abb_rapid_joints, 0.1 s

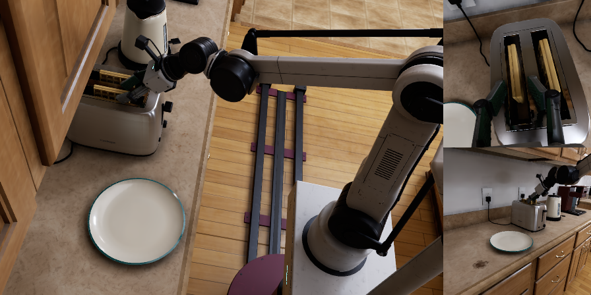R joints 22 7 120 21 49 -31, 684 -186 210, 71 2 -71, 3 -100 0, 36. Torso joints 286. Camera 466 615 1130, -5 -60 -80, -98 -13 16
MoveAbsJ [21.7,7.2,119.7,21.4,49.4,-31.2], vmax, fine, tool0;
g_MoveTo 36.1;
Set_torso [286.5];

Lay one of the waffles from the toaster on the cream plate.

MoveAbsJ [21.4,7.5,120.0,20.8,49.1,-30.3], vmax, fine, tool0;
g_MoveTo 36.0;
